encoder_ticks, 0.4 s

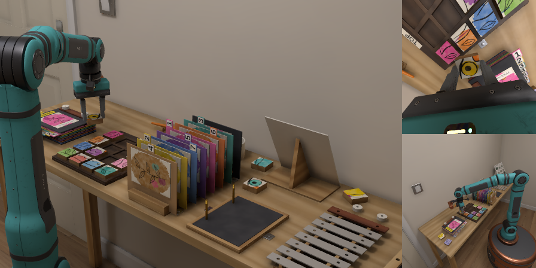R joints -24 -3 110 0 73 -29, 567 223 92, -1 0 -100, -80 60 1, 49. Camera -798 -1003 817, 79 47 -40, 51 -86 0
1779,2014,3301,2052,2877,1715,49

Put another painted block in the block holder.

1874,1947,3407,2050,2839,1356,39
